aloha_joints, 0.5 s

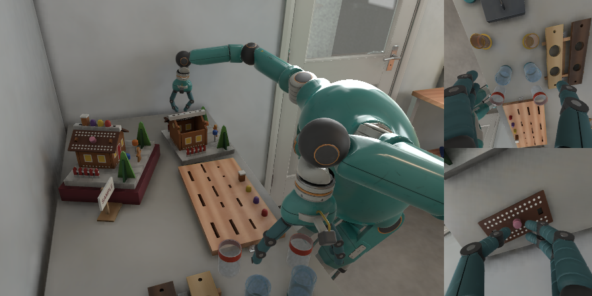R joints 102 95 -82 71 104 -78 2, 541 -557 36, 9 -1 -100, 100 -4 9, 24, tips 0 -21 146, 12 20 147, -12 20 147. L joints 142 118 -93 104 -73 109 13, 377 492 194, 1 0 -100, 100 -7 1, 126, tips 0 75 145, 12 -74 147, -12 -74 147. Torso joints 378. Base. Camera 589 865 652, -15 -85 -51, -99 16 3
[2.476, 2.064, -1.621, 1.823, -1.275, 1.898, 0.230, 1.00, 0.000, 0.075, 0.145, 0.012, -0.074, 0.147, -0.012, -0.074, 0.147, 1.783, 1.653, -1.440, 1.243, 1.817, -1.369, 0.035, 0.19, 0.000, -0.021, 0.146, 0.012, 0.020, 0.147, -0.012, 0.020, 0.147, 0.378, 0.000, 0.000, 0.000]

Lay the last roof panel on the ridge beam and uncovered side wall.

[2.479, 2.064, -1.617, 1.821, -1.274, 1.902, 0.230, 1.00, 0.000, 0.075, 0.145, 0.012, -0.074, 0.147, -0.012, -0.074, 0.147, 1.804, 1.656, -1.544, 1.271, 1.847, -1.275, 0.031, 0.19, 0.000, -0.021, 0.146, 0.012, 0.020, 0.146, -0.012, 0.020, 0.147, 0.377, 0.000, 0.000, 0.000]
